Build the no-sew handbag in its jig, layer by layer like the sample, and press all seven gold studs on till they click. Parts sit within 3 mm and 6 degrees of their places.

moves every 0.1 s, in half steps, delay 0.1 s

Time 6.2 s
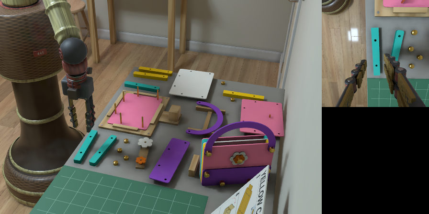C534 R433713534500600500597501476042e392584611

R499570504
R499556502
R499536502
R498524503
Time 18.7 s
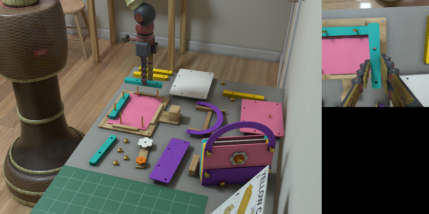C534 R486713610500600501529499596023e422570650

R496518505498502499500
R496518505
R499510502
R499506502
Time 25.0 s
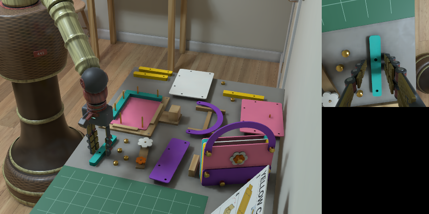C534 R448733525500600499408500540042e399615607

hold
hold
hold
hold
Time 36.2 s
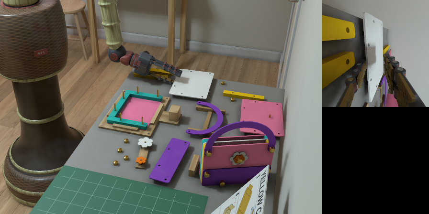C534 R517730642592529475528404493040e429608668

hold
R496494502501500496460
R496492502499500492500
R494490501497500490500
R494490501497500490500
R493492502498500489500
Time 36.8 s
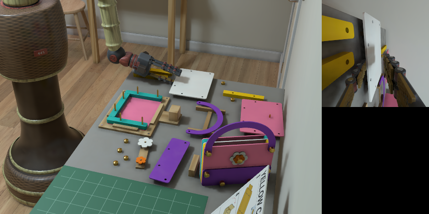C534 R517729642594525475524403494040e429610668

R496492502498500489500
hold
R497494500
hold
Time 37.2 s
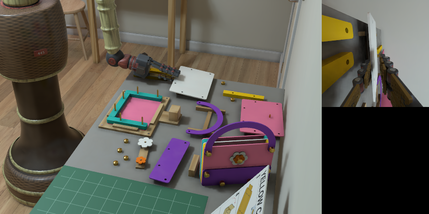C534 R516728642595519475518402495016e429613668

hold
hold
R497482500496502489500
R496468499493502480500
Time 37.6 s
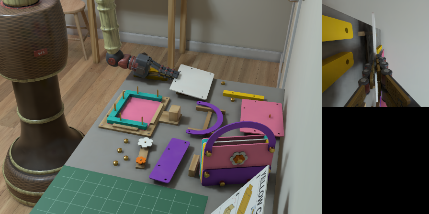C534 R516728642595518475518402495003e429613668

R486460495494500475500
R475456484494500475500
R448466463
R425476443498502493500
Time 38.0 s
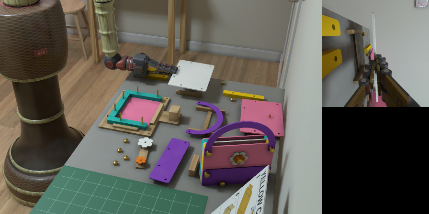C534 R513721641596502473502400499003e427617667

R412482434
R412484431
R413484432
R415486433500502500500
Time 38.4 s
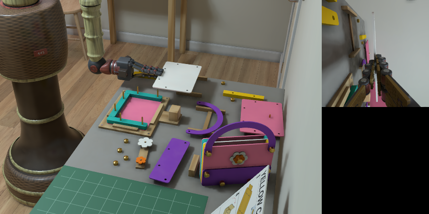C534 R496717627596500473499400500003e418614653

R415488433
R415490433
R415492433
R415496433500502497500
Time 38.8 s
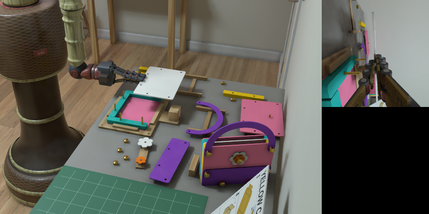C534 R478716612596500472500400500003e404612639

R423508439
R436518449500502500500
R460520470
R482516487
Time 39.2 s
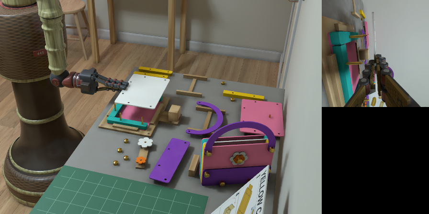C534 R461718599596499472499400500003e390614627

R496510499500502500500
hold
R499496502
hold
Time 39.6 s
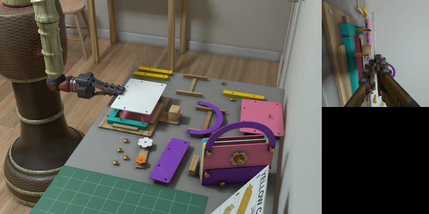C534 R459721597596500471500400500003e388617626

hold
hold
R483498490
R470502477
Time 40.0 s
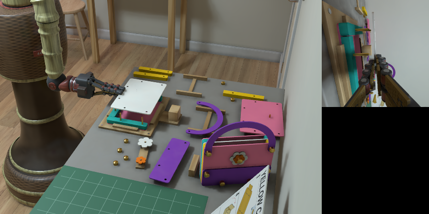C534 R459721597596500471500400500003e388617626

R473504480500498500500
R486506489
R494508498
R499508502
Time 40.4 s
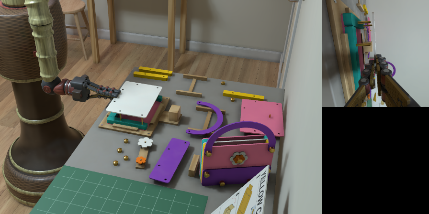C534 R455722593596500472500400500003e383618623

R499506502
R499506502
hold
hold
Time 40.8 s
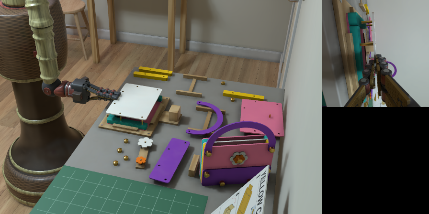C534 R455725593596500471500400500003e383621622

hold
hold
R497500500502500501500
R497504500502500504500
R498506499501500506500
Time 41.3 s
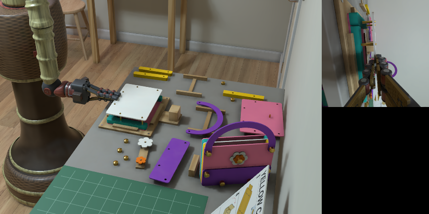C534 R455725593596501471500400499003e383621622

R500506500501500508500
R499506502502500507500
R499502502502500504500
R497500500
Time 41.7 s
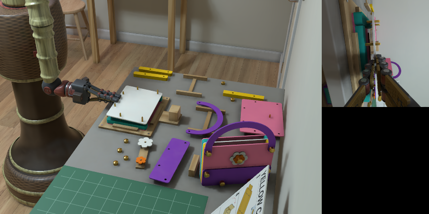C534 R455727593596506472506400498003e384619622

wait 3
R499496502500500500510
R499496502500500500508
hold
R497496500
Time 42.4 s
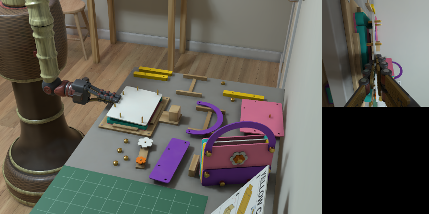C534 R455728593596507472507400498003e384619622

hold
hold
hold
hold
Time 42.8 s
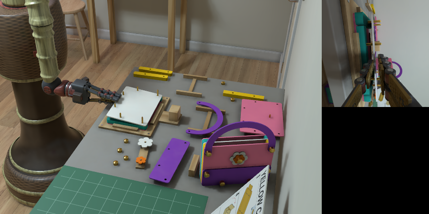C534 R455727593596507472506400498013e384619622

R493496502
R486496505
R482496507
R480494507
